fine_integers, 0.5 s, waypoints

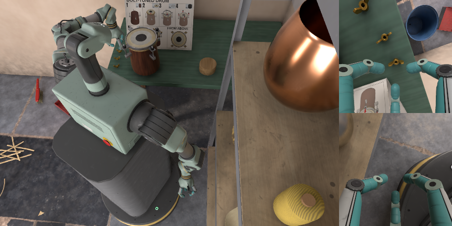R 88 -314 333, -34 -25 -91, -28 95 -15, 36, tips 0 -26 146, 22 13 147, -22 13 147. L 519 478 812, -1 0 -100, -59 81 0, 44, tips 0 30 133, 26 -15 132, -26 -15 132. Base. Camera -224 -478 1839, 42 33 -85, 56 -83 -4
8828,-31363,33317,3522,-27265,2908,3560,0,-2572,14644,2230,1294,14672,-2247,1286,14668,51907,47826,81198,9658,-29837,-6,4434,0,3015,13259,2608,-1526,13244,-2594,-1538,13233,0,0,0

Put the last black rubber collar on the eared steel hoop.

8841,-31383,33293,3523,-27274,2907,3582,0,-2570,14699,2297,1303,14659,-2202,1303,14659,51844,47799,78775,12639,-28764,19,4468,0,3087,13261,2613,-1534,13236,-2600,-1545,13225,-3,1,2
